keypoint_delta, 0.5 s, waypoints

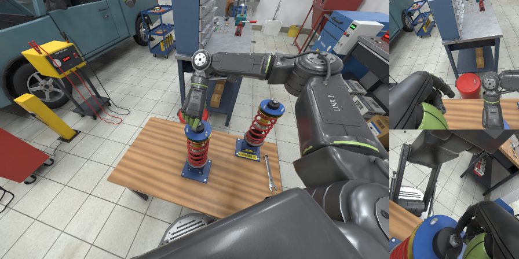R 12 393 347, -1 100 0, -30 0 -95, 14, tips 17 27 106, 17 68 107, 7 44 74, -10 40 66, -21 39 60. L -97 21 293, 37 93 5, 14 0 -99, 44, tips 15 -6 124, 15 -87 126, 6 -43 74, -10 -40 66, -22 -39 60. Base. Camera 1423, 0 77 64, 100 0 0

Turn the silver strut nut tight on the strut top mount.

R499500499478501503526501496t500500500i500500500m500500500r500500500l501500499 L499500499501500496500500505t499500500i500500500m500500500r500500499l500500500 B500500500
